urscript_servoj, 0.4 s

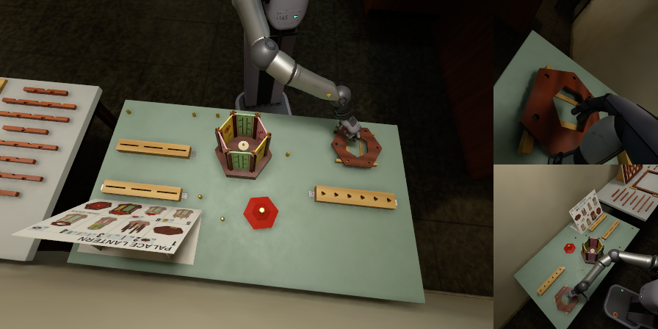R joints 84 1 71 71 -114 -38 41, 522 192 61, -1 0 -100, 71 71 -1, 59, tips 12 3 104, 20 75 105, 5 75 105, -8 34 55. Torso joints 767. Base. Camera 902 -283 865, -35 6 -93, 15 99 1
servoj([1.4608, 0.0149, 1.2344, 1.2397, -1.9968, -0.6703, 0.7213])
rq_move(67)
set_thumb([0.012, 0.003, 0.104])
set_index([0.020, 0.075, 0.105])
set_middle([0.005, 0.075, 0.105])
set_ring([-0.008, 0.034, 0.055])
set_torso([0.767])
set_base([0.000, 0.000, 0.0000])

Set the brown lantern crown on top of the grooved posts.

servoj([1.4388, 0.0103, 1.2192, 1.2253, -2.0214, -0.6499, 0.7348])
rq_move(103)
set_thumb([0.012, 0.009, 0.104])
set_index([0.020, 0.069, 0.105])
set_middle([0.005, 0.070, 0.105])
set_base([0.000, 0.000, 0.0001])
